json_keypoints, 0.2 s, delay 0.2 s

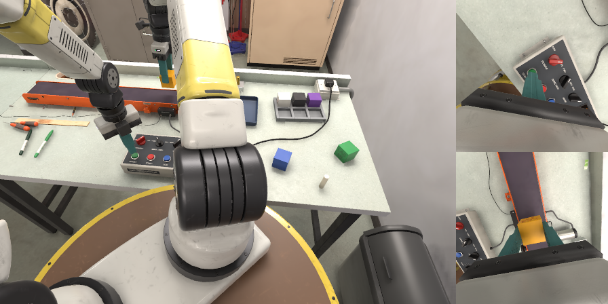R 711 -383 157, 4 5 -100, 70 -72 -1, 49. L 512 -123 92, 0 0 -100, 0 -100 0, 0. Camera -75 -50 677, 50 -40 -77, -63 -78 0
{"right": {"points": [705.4, -389.1, 276.7, 686.6, -358.1, 157.2, 734.8, -407.4, 156.7]}, "left": {"points": [511.6, -122.9, 212.0, 511.8, -132.8, 92.0, 511.8, -112.8, 92.0]}}

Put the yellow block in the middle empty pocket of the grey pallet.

{"right": {"points": [653.4, -439.4, 277.2, 642.9, -409.0, 157.7, 675.8, -459.3, 157.2]}, "left": {"points": [511.8, -122.9, 212.1, 511.7, -132.7, 92.1, 511.7, -112.7, 92.1]}}
